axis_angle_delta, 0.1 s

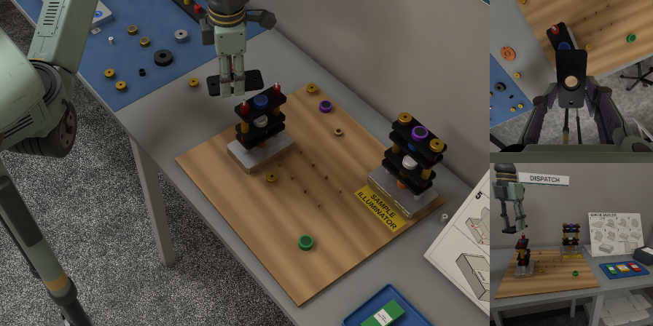R 551 -163 1070, 0 0 -100, -50 -87 0, 47. Base. Camera 35 -824 1909, 38 46 -80, 76 -65 -1

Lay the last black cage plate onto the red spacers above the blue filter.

position: 3.4 -1.1 -2.4; rotation: 0.00 -0.02 1.00 16.6; gripper: 3.8
base: 0.0 0.0 0.0
